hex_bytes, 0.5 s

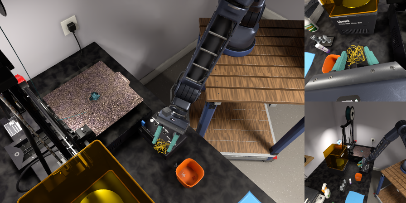R 40 875 368, -40 61 -68, -86 1 51, 53. Camera 1035, 0 84 54, 100 0 0

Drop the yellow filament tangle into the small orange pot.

61F3719C28F283C731BA9
